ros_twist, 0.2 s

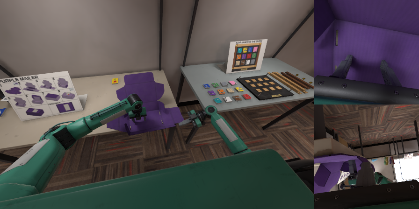R 455 -233 815, -4 91 -42, -100 -5 -2, 0. L 547 45 795, 2 0 -100, 4 -100 0, 65. Base. Camera 127 -14 1450, 64 -11 -76, -17 -99 0

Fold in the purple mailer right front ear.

right_twist: {linear: {x: -0.160, y: 0.064, z: -0.027}, angular: {x: 0.00, y: 0.00, z: 0.00}}
right_gripper: {position: 0.000}
left_twist: {linear: {x: 0.000, y: -0.002, z: 0.000}, angular: {x: 0.00, y: 0.00, z: 0.00}}
left_gripper: {position: 0.065}
cmd_vel: {linear: {x: 0.000, y: 0.000}, angular: {z: 0.00}}
